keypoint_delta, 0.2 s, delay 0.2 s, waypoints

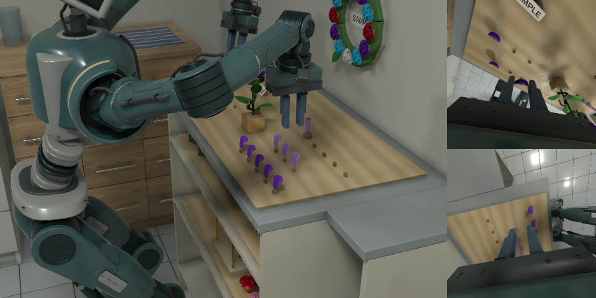R 141 532 1185, 1 100 1, -95 1 -33, 23. L 22 549 1708, -18 97 -17, 66 -1 -75, 29. Base. Camera 713, -1 45 89, 100 2 0

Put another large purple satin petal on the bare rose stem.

R501499501 L501429414550502523526502461 B500500500
